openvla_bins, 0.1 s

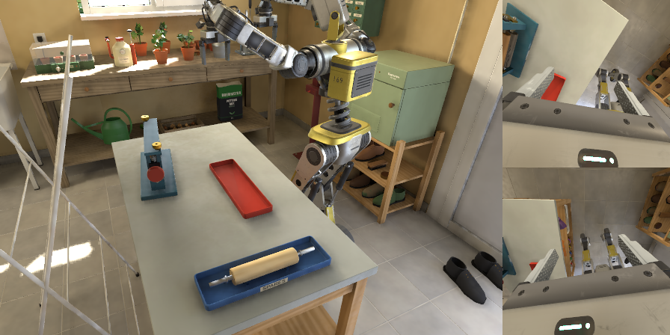R 66 -614 1636, 0 86 51, 78 -32 54, 110. L -152 -464 1437, 0 86 51, 78 -32 54, 110. Base. Camera 720, 0 -86 -51

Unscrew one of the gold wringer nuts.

128 128 128 128 128 128 255 128 128 128 128 128 128 255 143 128 129
